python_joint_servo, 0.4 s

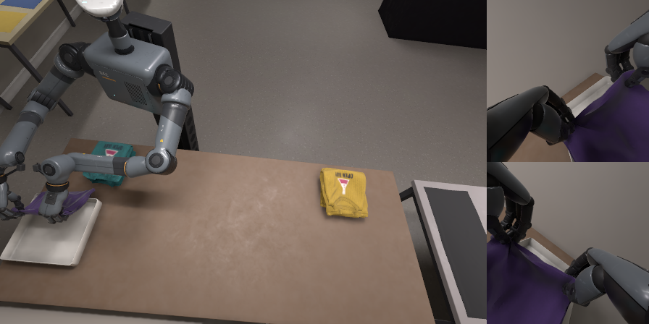R joints 28 44 -25 98 47 -59 15, 661 -218 152, 7 13 -99, 94 33 11, 0, tips 17 44 121, 24 58 124, 6 59 124, -13 54 121. L joints 63 25 -74 92 24 -79 96, 622 -72 160, 11 -11 -99, -98 -16 -9, 0, tips 17 -42 122, 24 -58 125, 6 -57 124, -13 -52 121. Torso joints 702. Base. Camera 659 630 1085, -49 -10 -87, -32 94 7
right.servo_j([0.484, 0.767, -0.438, 1.706, 0.825, -1.026, 0.263])
right.gripper.move(0.000)
right.move_thumb(0.017, 0.044, 0.121)
right.move_index(0.024, 0.058, 0.124)
right.move_middle(0.006, 0.059, 0.124)
right.move_ring(-0.013, 0.054, 0.121)
left.servo_j([1.102, 0.439, -1.292, 1.606, 0.419, -1.371, 1.673])
left.gripper.move(0.000)
left.move_thumb(0.017, -0.042, 0.122)
left.move_index(0.024, -0.058, 0.125)
left.move_middle(0.006, -0.057, 0.124)
left.move_ring(-0.013, -0.052, 0.121)
torso.move(0.702)
base.move(0.000, 0.000, 0.000)

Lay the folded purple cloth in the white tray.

right.servo_j([0.542, 0.711, -0.479, 1.576, 0.815, -0.974, 0.226])
right.move_thumb(0.020, 0.064, 0.111)
right.move_index(0.023, 0.044, 0.118)
right.move_middle(0.006, 0.052, 0.121)
right.move_ring(-0.013, 0.055, 0.121)
left.servo_j([1.092, 0.410, -1.306, 1.485, 0.407, -1.276, 1.649])
left.move_thumb(0.020, -0.064, 0.111)
left.move_index(0.024, -0.041, 0.118)
left.move_middle(0.006, -0.050, 0.121)
